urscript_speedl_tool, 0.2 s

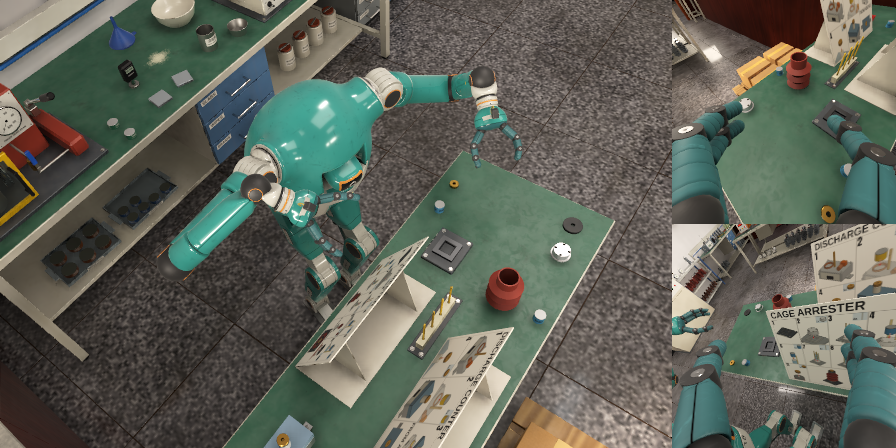R -72 1162 803, 85 51 -13, -35 38 -86, 126, tips 0 -75 146, 12 74 147, -12 74 147. L 362 1280 1091, 15 54 -83, -99 13 -9, 94, tips 0 58 146, 12 -53 147, -12 -53 147. Base. Camera 1531, -7 82 57, 100 8 0

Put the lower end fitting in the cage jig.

speedl(in_tool([0.000, 0.000, 0.000, 0.00, 0.00, 0.00]), a=5) # right
rq_move(0) # right
set_thumb([0.000, 0.000, 0.000]) # right
set_index([0.000, 0.000, 0.000]) # right
set_middle([0.000, 0.000, 0.000]) # right
speedl(in_tool([-0.038, -0.111, 0.199, 0.19, -0.62, -0.27]), a=5) # left
rq_move(80) # left
set_thumb([0.000, -0.021, 0.001]) # left
set_index([0.000, 0.000, 0.000]) # left
set_middle([0.000, 0.000, 0.000]) # left
set_base([0.000, 0.000, 0.00])
